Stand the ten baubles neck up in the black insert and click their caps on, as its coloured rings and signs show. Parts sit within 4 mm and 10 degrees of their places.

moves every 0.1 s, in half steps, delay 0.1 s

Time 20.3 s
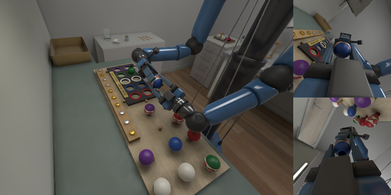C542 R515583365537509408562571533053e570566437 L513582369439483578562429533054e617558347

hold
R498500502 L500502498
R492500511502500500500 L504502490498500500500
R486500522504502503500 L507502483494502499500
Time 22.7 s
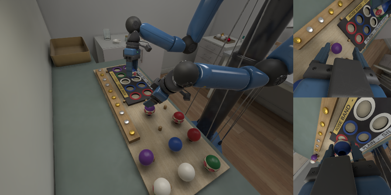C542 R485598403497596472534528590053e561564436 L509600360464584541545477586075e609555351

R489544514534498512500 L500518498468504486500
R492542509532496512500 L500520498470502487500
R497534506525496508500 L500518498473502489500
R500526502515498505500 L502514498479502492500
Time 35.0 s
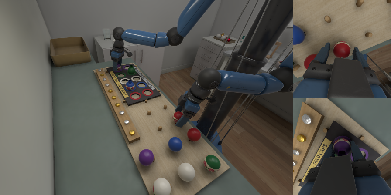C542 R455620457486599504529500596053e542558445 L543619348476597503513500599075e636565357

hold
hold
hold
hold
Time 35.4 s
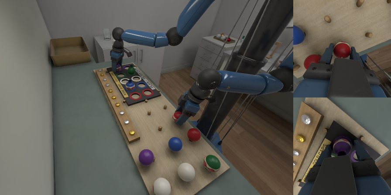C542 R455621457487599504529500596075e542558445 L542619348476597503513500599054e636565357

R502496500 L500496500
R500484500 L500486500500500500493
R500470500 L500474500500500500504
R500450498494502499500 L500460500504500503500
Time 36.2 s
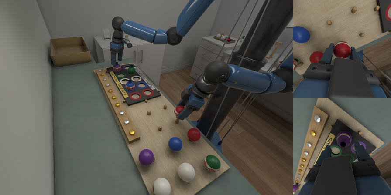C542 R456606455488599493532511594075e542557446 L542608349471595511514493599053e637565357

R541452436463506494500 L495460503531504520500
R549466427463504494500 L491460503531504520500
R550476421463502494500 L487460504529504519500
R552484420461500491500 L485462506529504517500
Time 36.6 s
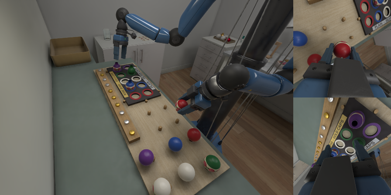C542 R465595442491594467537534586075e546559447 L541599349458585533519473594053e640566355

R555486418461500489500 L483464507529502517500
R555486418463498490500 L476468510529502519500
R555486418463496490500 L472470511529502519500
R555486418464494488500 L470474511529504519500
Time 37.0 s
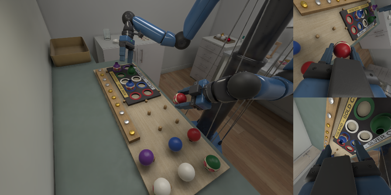C542 R477591424498581442540554574075e555563445 L537591351448568551526455586053e639565353

R555486418464494486500 L468480511529504519500
R555486418464492484500 L465484512529502519500
R554486420467490482500 L465488514529502519500
R554486422467490480500 L465488516529502519500
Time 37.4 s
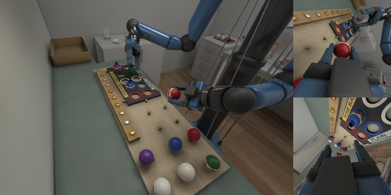C542 R489588406508563422543568559075e562565442 L529586354441547566535442573053e635565351

R552486424469490480500 L466488519529504519500
R552486424469490478500 L468490521529504519500
R552486424471490479500 L470492523529502519500
R550488423472490477500 L471492527531502520500
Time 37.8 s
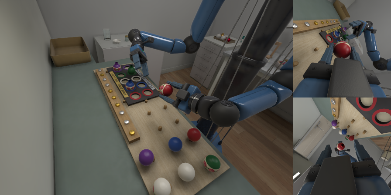C542 R501585389523540411550573546075e567566440 L522584358438521575547433557053e630563348

R547490425472490475500 L475494530531502520500
R540494432475490477500 L476494530529502517500
R533498441481492482500 L478494531528504517500
R524500455488496488500 L483496528518502513500
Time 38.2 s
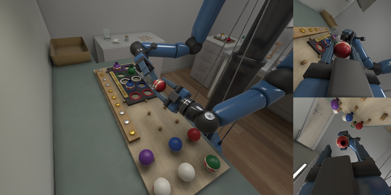C542 R511583372535516408560572536075e569566438 L516583364438494578558429540053e622560347

R515500470 L488498522509500506500
R508500487 L496500513
R505498497
hold
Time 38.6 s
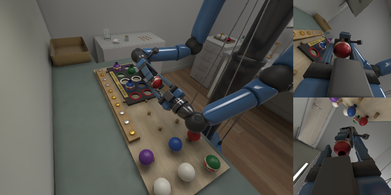C542 R515583365538509408563570533075e570566437 L513582369440483578562429533053e617558347

hold
R500500500500500500472 L500500500
hold
R500500502
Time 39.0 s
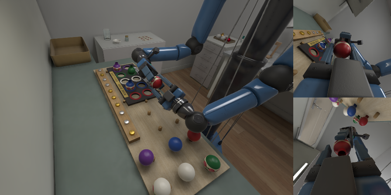C542 R515583365538509408563571533075e570566437 L513582369440483578562429533053e617558347

hold
hold
hold
hold
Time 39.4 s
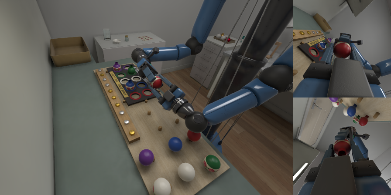C542 R515583365538509408563571533053e570566437 L513582369440483578562429533053e617558347

hold
R500500500500500500493 L500500500500500500522
R500500500500500500504
hold
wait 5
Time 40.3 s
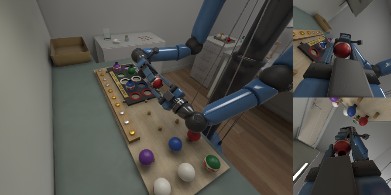C542 R515583365538509408563571533053e570566437 L513582369440483578562429533060e617558347

hold
hold
R500498502 L502498498
R494498511502500500500 L506498489498500500500
R490500521504500503500 L512500476494498497500
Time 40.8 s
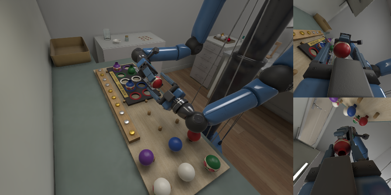C542 R515583366538510408563570533053e570566437 L513582369440483578562429533075e617558347

R485502528515500509500 L517502462486496489500
R482502531526500515500 L518504452477496482500
R483502529530500515500 L513504445473494479500
R481506529532500516500 L508506444473494479500
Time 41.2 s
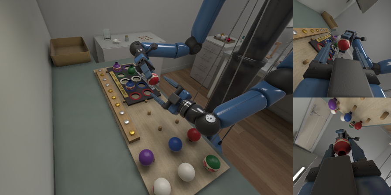C542 R511583372536525410557570543053e569566438 L517583359437500577554428544075e623561346

R479508529531500518500 L499508445473494479500
R475508528531500518500 L493510444472494477500
R473508526532500516500 L489510443472494477500
R474510524530500515500 L485510445471494479500
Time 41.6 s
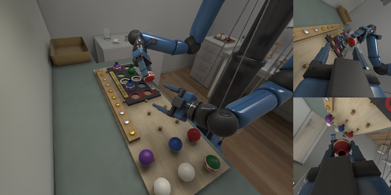C542 R506585378531550419549564559053e567566438 L516585347435527571540432562075e624561344

R474514522530500515500 L485512445471494479500
R474514520532500516500 L485512445471494479500
R475516518531500518500 L485510447471494479500
R473518518531500518500 L485510447471494479500
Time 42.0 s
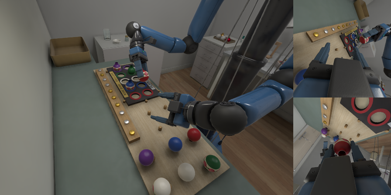C542 R500588383524571434542554573053e563565437 L513587334439552560526442577075e619558340

R475522516532500516500 L485510445471494479500
R477526514530500515500 L485512445474494477500
R482530511529500517500 L487514447474494477500
R484532509531500518500 L487516447471494479500
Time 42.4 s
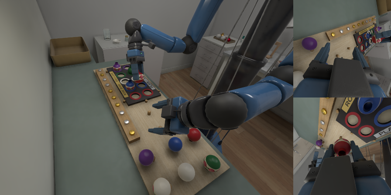C542 R495594387514587453536540584053e561564435 L510590322447573544513456589075e611553336

R488534508532500516500 L487518447471494479500
R491534507532500516500 L487520447471492479500
R493534507531500518500 L488526449471492479500
R495534505529500517500 L489534456471494479500
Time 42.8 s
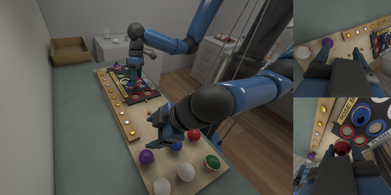C542 R492601388502597476532522592053e562564432 L507595310459588524503475597075e603547333

R497536506530500515500 L492540462471494479500
R497534504530500515500 L495542471473494479500
R498530502524500512500 L497536483478496484500
R500524502517500509500 L499526494486498489500
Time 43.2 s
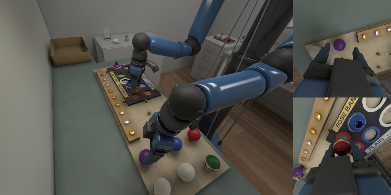C542 R491609389490599499530504595053e564565430 L505604302473596503496496600075e594540333

R500512502509500506500 L500514498
hold
L502500500
hold
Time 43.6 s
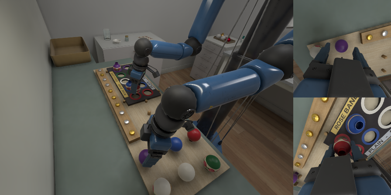C542 R491612389487599505530500595053e565565430 L505606302476597499496500600075e592537333

hold
hold
R500510500 L500508500
R502520500 L502518500
R502528498 L502528500
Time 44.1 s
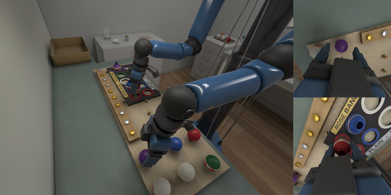C542 R491612389487599504530500595053e565565430 L505607302476597499496500600075e592537333

R500532498 L500534500
R500528500 L500534500
R500518500 L500530500
R500510500 L500524500
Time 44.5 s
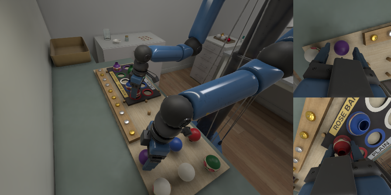C542 R491619389487599505530500595053e566565430 L505614302476597499496500600075e590535332

R500506500 L500516500
L502508500
L502502500
hold
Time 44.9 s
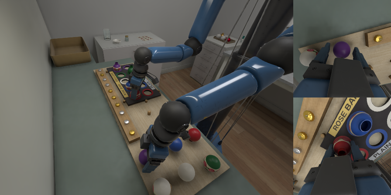C542 R491620389487599504530500595053e566565430 L505619302476597499496500600075e588532331

R502502502500500500522 L500500500500498500472
hold
hold
hold
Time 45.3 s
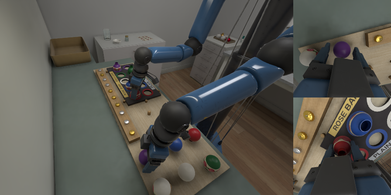C542 R491620389487599504530500595053e566565430 L505619302476597499495500600072e588533332

R500500500
hold
R500496500 L500496500
R500486500 L500486500500500500494
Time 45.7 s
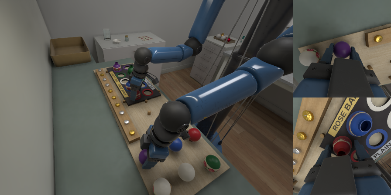C542 R491621389487599504530500595075e566565430 L505619302476597499495500600053e588533332

R500472500498500500500 L500472500
R500460500492500497500 L500456500504502503500
R502456500487500494500 L500444502511504508500
R502456498480500488500 L501438506520504516500
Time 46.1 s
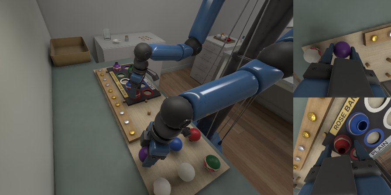C542 R491615389488599502530502595075e566565430 L505613302475597500495499600053e591536332

R503460496472500485500 L502438513525506521500
R505462495470500485500 L504442521529506521500
R507462495469500482500 L507446532529506521500
R507462495469500482500 L509454542529506521500
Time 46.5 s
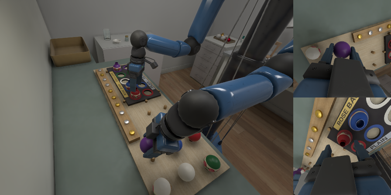C542 R492606388498598483531517594075e564565432 L505599304462591518500481598053e598543331

R509462493468500484500 L512462551529506521500
R514464492468500484500 L515468555528506523500
R518466491469500482500 L514474557528508523500
R520468489469500482500 L516482560529508521500
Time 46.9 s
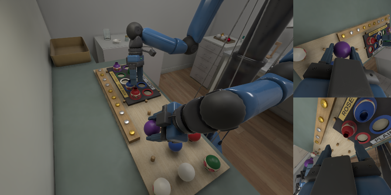C542 R494598387510591459534536587075e562564434 L508590315449578538510462592053e607549333

R522470488469500482500 L516486560529506521500
R525472486471500483500 L516488562530506524500
R527474486470500485500 L516490562528506523500
R527478484468500484500 L516492560529506521500
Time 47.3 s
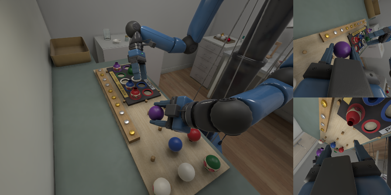C542 R499591384521576439540550577075e562565436 L511587328440557556522445581053e615555337

R528480480469500482500 L518490562529506521500
R528482478469500482500 L518490562529506521500
R526482476468500484500 L516492560528506523500
R525484474468500484500 L512492561528508523500
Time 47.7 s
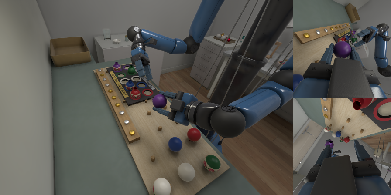C542 R505586380530556423547562563075e566565437 L515585342435533568536434566053e622559342

R525488472469500482500 L509492563529508521500
R524490470469500482500 L502492561529506521500
R520492469468500484500 L495494562527506521500
R518494469468500484500 L488494559527506521500
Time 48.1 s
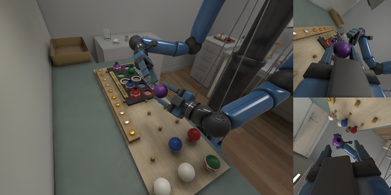C542 R510584374535532412556569547075e569566438 L517583356436506576551429548053e624561345

R518496469470500485500 L483496552525506519500
R515498472483500491500 L485498540516504513500
R514500478 L489498527507502505500
R510500488500500500500 L496498513
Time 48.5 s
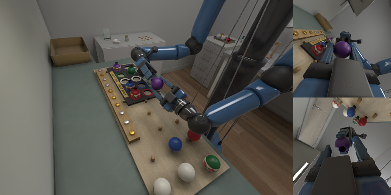C542 R514583367537510408563571533075e570566437 L514582367439484578562429534053e618559346

L499498504
hold
hold
R498500500500500500472
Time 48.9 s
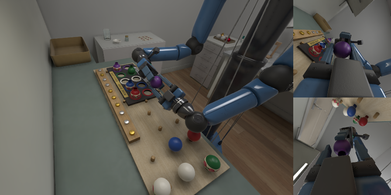C542 R515583365537510408563571533075e570566437 L513582369440483578562429533053e617558347

hold
hold
hold
hold
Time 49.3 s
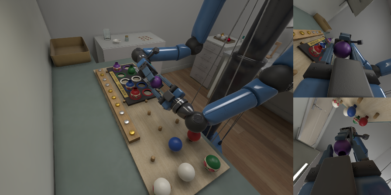C542 R515583365537510408563571533056e570566437 L513582369440483578562429533053e617558347

hold
L500500500500500500522
R500500500500500500494
hold
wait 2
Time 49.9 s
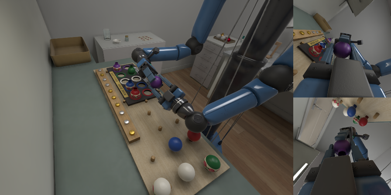C542 R515583365537510408563571533052e570566437 L513582369440483578562429533053e617558347

hold
R500498502 L502498498
R494498513 L506500491
R487500526502502502500 L510500479496500499500
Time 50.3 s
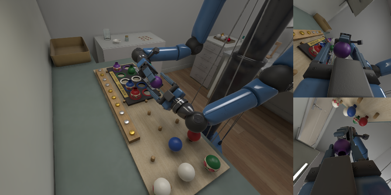C542 R515583365537510408563571533052e570566437 L513582369440483578562429533075e617558347

R478502543508506512500 L515500470487498492500
R472502556515508521500 L518502465478498486500
R468502566520512524500 L521504463472498483500
R467504571522514524500 L519504461472496483500
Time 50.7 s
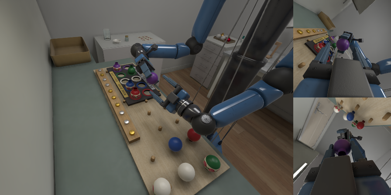C542 R510583374532518407558574535052e570566439 L516583363438494579558429540075e622560346

R467506575522514524500 L517506460472496483500
R464508577524514524500 L515508460473498481500
R464510577526516523500 L515508458473498481500
R466510579527516521500 L515510458472496483500
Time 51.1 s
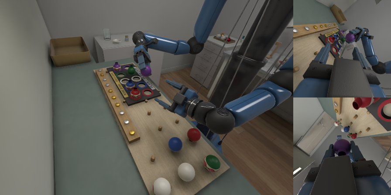C542 R503584391517539409548577542052e572566440 L520584354438520576547432556075e627562346

R465510583529514519500 L515510460472498483500
R465510585531512518500 L513510460472498483500
R463510585532512516500 L513510458472498483500
R463510587532512514500 L513510458472498483500
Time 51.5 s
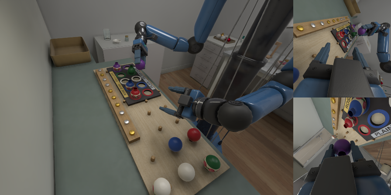C542 R495587409500559419542573554052e572566442 L523586344440543567537440571075e628562345

R462510589535510510500 L511512457472496483500
R462508589537506508500 L513512460473496481500
R464508589537504506500 L513512460473498481500
R465510587538502504500 L513514460472498483500
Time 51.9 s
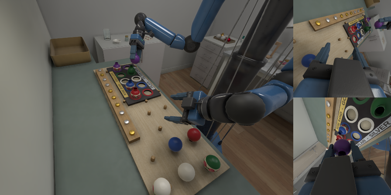C542 R487589429489577438541561568052e567566444 L526589335446564555528452583075e626561343

R465512585538500504500 L513518460472498483500
R466514581538498503500 L513518460473496481500
R468520578538496501500 L513520462473496481500
R469528576538494501500 L512524464472498483500
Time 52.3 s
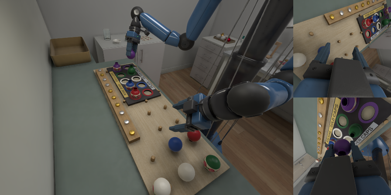C542 R479591448486591461539541582052e559564447 L529593326455581538520467592075e624560342

R472542566536494502500 L512528468472498483500
R478554555536492500500 L511532469472498483500
R485560538535490500500 L509536473472498483500
R490560521530490501500 L505536481472496483500
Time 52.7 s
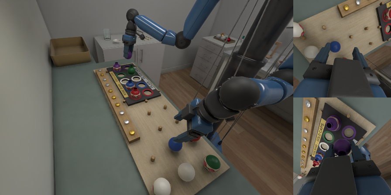C542 R473600463487598487535516592052e555562448 L532599318466592519515485598075e622559343

R494548509522492502500 L504532489480496486500
R500532502514496502500 L503524496487498492500
R502516498506498501500 L502512498492500497500
hold
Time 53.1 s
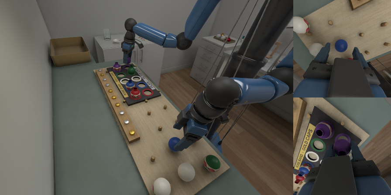C542 R472611466487599504530500595052e557563446 L533606315475597504512499599075e620559345

hold
hold
R498510500 L500508500
R498522500 L500520500
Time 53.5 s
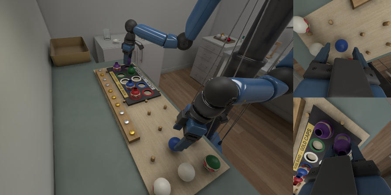C542 R472612466487599504530500595052e557563446 L533607315476597503513500599075e620559345

R500528500 L500530500
R502530500 L500534500
R502526500 L500534500
R500520500 L502532500
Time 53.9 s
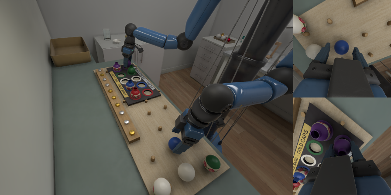C542 R472617466487599504530500595052e558563445 L533613315476597503513500599075e620559345

R500512500 L500524500
R500506500 L500516500
hold
hold
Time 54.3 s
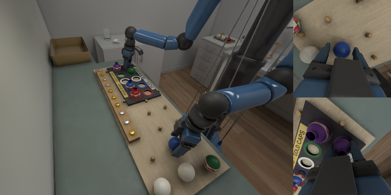C542 R472621466487599504530500595052e558563445 L533618315476597503513500599075e620559345

R502500500500500500522 L500500500500500500472
hold
hold
hold
